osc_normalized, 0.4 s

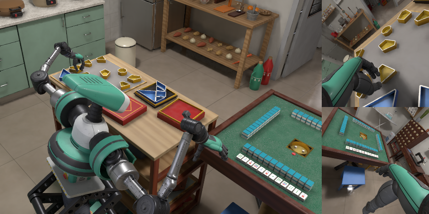R 393 -458 259, 1 1 -100, 94 -33 0, 96, tips 15 -12 123, 21 106 124, 4 106 125, -13 107 122, -28 104 102. L 346 757 81, 1 1 -100, -98 -21 -1, 14, tips 15 -32 125, 24 -61 126, 6 -61 126, -10 -40 66, -22 -39 59. Base. Camera -366 -1108 1194, 49 64 -58, 82 -57 6

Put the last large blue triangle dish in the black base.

[0.000, 0.000, 0.000, 0.000, 0.000, 0.000, -1.00, 0.000, 0.000, 0.000, 0.000, 0.000, 0.000, 0.000, 0.000, 0.000, 0.000, 0.000, 0.000, 0.000, 0.000, 0.000, -0.262, 0.238, -0.085, -0.003, -0.006, -0.016, 0.70, 0.000, 0.000, 0.000, 0.000, 0.000, 0.000, 0.000, 0.000, 0.000, 0.000, 0.000, 0.000, 0.000, 0.000, 0.000, 0.000, 0.000, 0.000]
